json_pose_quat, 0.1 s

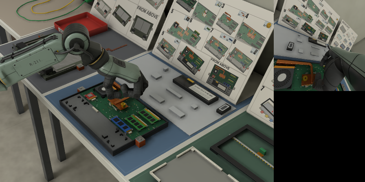R 577 -40 43, 3 -1 -100, 99 -17 3, 15, tips 22 32 129, 23 80 130, 8 52 89, -13 48 80. Base. Camera 351 -1024 790, 21 79 -58, 96 -27 -3
{"arm": {"position": [0.577, -0.040, 0.043], "rotation": [0.014, 0.764, 0.645, 0.007], "gripper": 0.015, "thumb": [0.022, 0.032, 0.129], "index": [0.023, 0.080, 0.130], "middle": [0.008, 0.052, 0.089], "ring": [-0.013, 0.048, 0.080]}, "base": [0.000, 0.000, 0.000]}

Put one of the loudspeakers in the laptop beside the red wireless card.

{"arm": {"position": [0.589, -0.010, 0.043], "rotation": [0.014, 0.823, 0.568, 0.005], "thumb": [0.022, 0.032, 0.128], "ring": [-0.013, 0.049, 0.079]}}
